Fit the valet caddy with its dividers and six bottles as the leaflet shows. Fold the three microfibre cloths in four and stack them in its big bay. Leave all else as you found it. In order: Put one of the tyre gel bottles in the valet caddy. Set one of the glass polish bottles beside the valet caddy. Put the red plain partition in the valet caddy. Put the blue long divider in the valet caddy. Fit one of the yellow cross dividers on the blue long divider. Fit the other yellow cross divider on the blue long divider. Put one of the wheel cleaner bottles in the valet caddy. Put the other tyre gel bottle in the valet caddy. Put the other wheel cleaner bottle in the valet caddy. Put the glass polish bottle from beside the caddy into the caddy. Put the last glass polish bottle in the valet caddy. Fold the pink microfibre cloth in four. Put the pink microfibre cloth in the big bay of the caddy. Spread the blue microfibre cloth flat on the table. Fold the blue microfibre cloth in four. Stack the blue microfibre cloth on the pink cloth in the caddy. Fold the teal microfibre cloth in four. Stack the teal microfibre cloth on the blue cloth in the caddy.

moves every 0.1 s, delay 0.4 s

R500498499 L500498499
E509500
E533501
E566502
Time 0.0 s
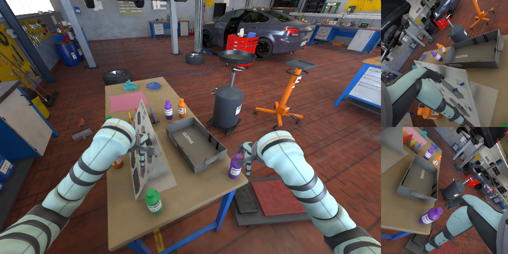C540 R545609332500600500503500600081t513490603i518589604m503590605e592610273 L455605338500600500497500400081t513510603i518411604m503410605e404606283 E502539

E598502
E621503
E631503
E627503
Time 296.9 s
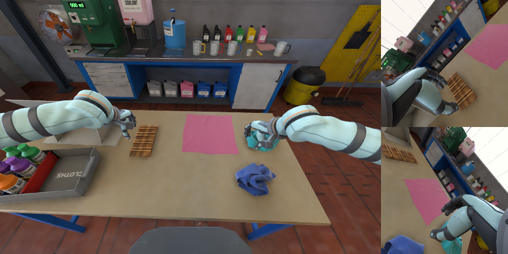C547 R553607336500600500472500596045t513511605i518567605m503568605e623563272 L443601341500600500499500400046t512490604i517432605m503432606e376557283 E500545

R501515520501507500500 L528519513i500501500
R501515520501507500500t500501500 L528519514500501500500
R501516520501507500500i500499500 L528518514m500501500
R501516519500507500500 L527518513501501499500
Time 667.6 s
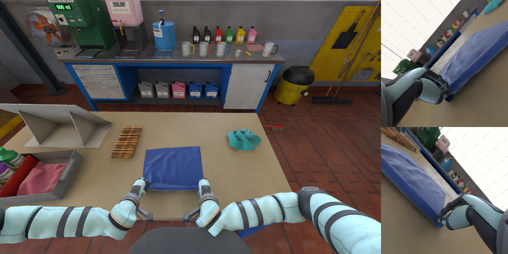C546 R509659311500595531500469595000t513539603i519546605m502541603e582609281 L448659311500595531500531405000t512460602i519454604m504452605e380594265 E500545

R501499498t505531480m502491495 L501498498t506473483
R501499497t504523487i497481491m502494497 L501498497t504481489i498515493m500509495
R501499496t501504497i498495497m501503500 L500499496t502498499i498504499m500503499
R501500496t499494501i498500500m499504501 L500499496t502510502i500497501m500499500
R501500495t499486501i498507500m500511501 L500498495t503516503i502491501m501494500
R501499495t499489502i499502500m500507502 L501498495500500501500t504513503i501495501m500498500
R501498495t499487501i499508499m500511500 L501498495t501511501i500492500m500493500
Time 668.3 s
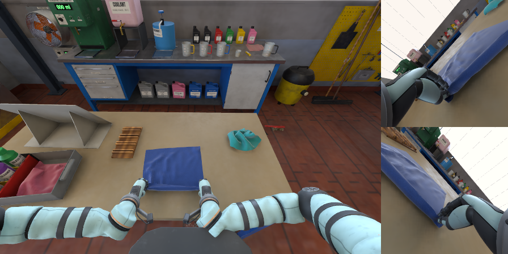C546 R509659311500595531500469595000t513539603i520546605m504542604e582609281 L448659311500595531500531405000t510460601i516454604m503452605e380595265 E500545

R501498495t500496500i500504499m500504500 L500498495499500500500t500503500i500498500m500498500
R500498496499500500500t500494500i500507500m500506500 L500498495t500506500i500493500m500493500
R500498496t501498500i501503501m500501500 L501498496499500500500t500502500i500498500m500498500
R500498495499500500500t500493500i500507501m500506500 L501498496499500500500t500507500i500493500m500493500
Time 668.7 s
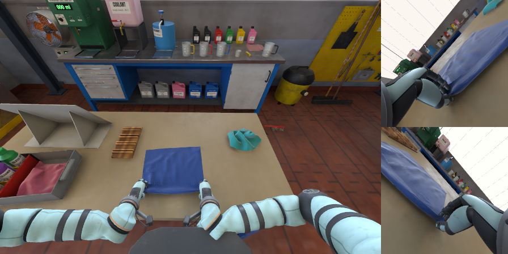C546 R509659309500595530500470595011t512528604i517551605m504551605e583610280 L448659309500595531500531405014t513474604i518448605m503448605e380595264 E500545

R501499496498500500500t500497500i500502500m500502500 L500498496499500500500t500502500i500498500m500498500
R501499497t500493500i500507500m500507500 L500499497499500500500t500507500i500493500m500493500
Rt500494500i500506500m500506500 L501499498t500506500
R500498498 L501498498i500495500m500495500
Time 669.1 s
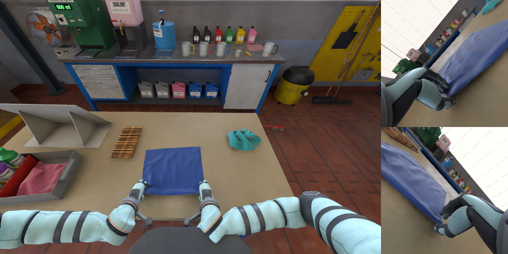C546 R509659308500596529500471596023t513522604i518557605m504557605e583611279 L448659308500596529500529404024t513479604i518443605m503442605e380595263 E500545

Rm500503500
hold
hold
hold
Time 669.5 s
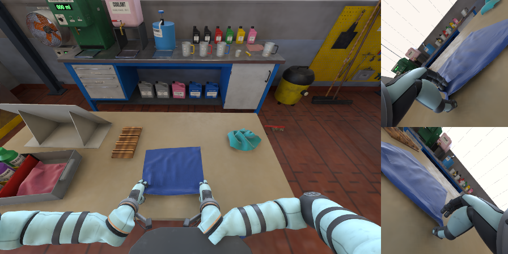C546 R509659307500596528500472596037t512515604i518564606m504564605e583611278 L448659307500596528500528404037t513485604i518436605m503436605e379595263 E500545

R501498497498499500500t500497500i500502500m500502500 L500498496498500500500t500502500i500498500m500498500
R501498494497499500500e501498502 L500498493496500500500t500503500
R501496491495500500500t500495500i500505500m500505500e501500500 L501496491495500500500t500505500i500495500m500495500
R501494490494500500500t500498500i500502500m500502500e501501497 L501494491494501501500t500502500i500498500m500498500
R501491492494500499500t501494500i500506500m500505500e501501498 L500491493494500501500t500505500i500495500m500495500
R501489495493500500500t501498500i500502500m500502500 L500488495493500500500t500502500i500498500m500498500
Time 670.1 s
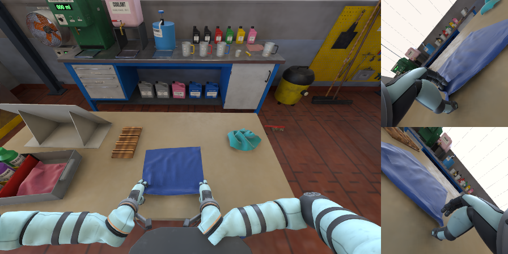C546 R509659306500596527500473596040t512513604i518566606m504566605e583611278 L448659306500596527500527404041t513487604i518434605m503434605e379595263 E500545

R500487497493500500500t500494500i500506500m500506500 L501487497493500500500t500506500i500494500m500495500e497489508
R500486499493500500500t500496500m500504500 L501486499494500500500i500496500m500496500
R500487501494500500500i500503500 L500487500494500500500
R501487502495500500500 L501487502494500500500
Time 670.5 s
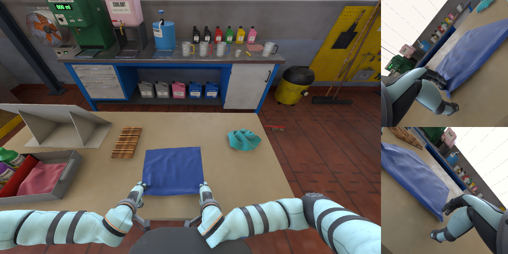C546 R509656302500599517499483599051t513508604i518571606m503571605e584611278 L448656302499599517500517401050t512492604i518429605m503429605e377592264 E500545

R501487502495500500500 L501487502494500500500
R500489502495500500500 L501488502495500500500
R500491502497500500500 L500491502497500500500
R501494501498500500500 L500493501498500500500
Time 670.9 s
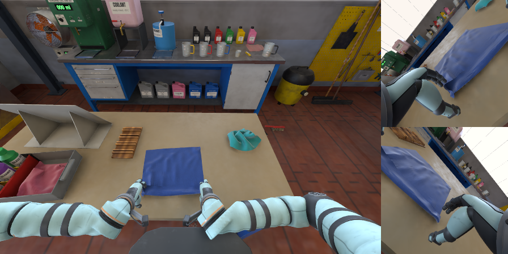C546 R509652302500600508499492600059t513504604i518575606m503575605e584611278 L448652302500600508500508400059t512496604i518425605m503425605e377589266 E500545

R501496500 L501496499
hold
hold
hold
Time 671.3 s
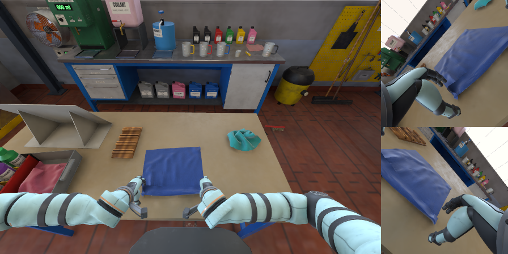C546 R509647303500600501499499600059t513503604i518575606m503575605e584610278 L448647303500600501500501400059t512497604i518425605m503425605e376585269 E500545

R500499502t500502500 L500499503t500497500i500502500m500501500
R500499505t500508500i500496500m500497500 L500499506500499500500t501490500i500506500m500503500
R499500507t500503500i500499500m500498500 L501499508t500495500i500504500m500505500
R499500509t500505500i500497500m500495500 L501499510500499500500t500490500i500507500
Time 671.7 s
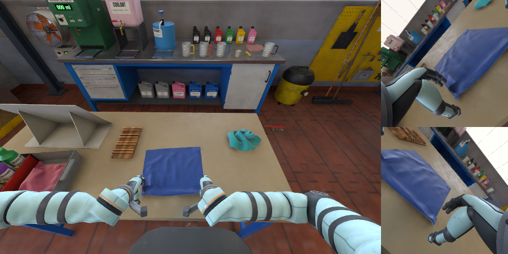C546 R509647303500600500499500600059t513503604i518575606m503575605e584610279 L448647303500600500500500400059t512497604i518425605m503425605e376585269 E500545

R499499510500499500500t500504500i500496500m500495500 L500499512500498500500t500499500i500502500m500502500
R499499510i500494500m500493500 L500499512t500496500i500505500m500505500
R499499510t500504500i500491500e500493510 L500499512500499500500t500497500i500505500m500505500
R499500510t500506500i500494500m500495500 L500499512500498500500m500505500
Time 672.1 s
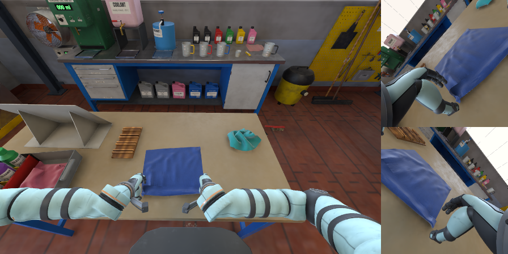C546 R509647306500600500499500600053t513508604i518573606m503573605e584609280 L448647306500600500501500400049t513491604i518429605m503428605e377584270 E500545

R499500511500499500500t500504500i500495500m500495500 L500500512t500496500i500505500m500505500e503498508
R499499510t500506500i500494500m500493500 L500499512501499500500t500496500i500505500m500505500e503497507
R499500510t500504500i500494500 L500499512501498500500t500496500i500505500m500505500e503498506
R499501510t500506500i500494500m500495500 L500500511t500496500i500505500m500505500
